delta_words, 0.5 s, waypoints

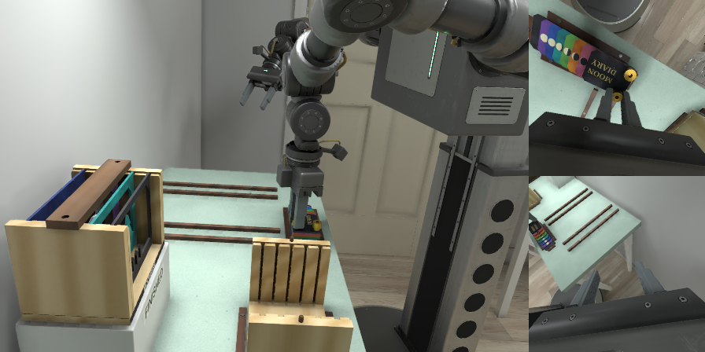R -17 274 1266, -39 71 -59, -84 -1 54, 63. L 88 389 747, 0 100 0, 26 0 -97, 16. Camera 441, 2 37 93, 100 -6 0

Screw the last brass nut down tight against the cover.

R right 0 L right 0 tipaway 0 open 15
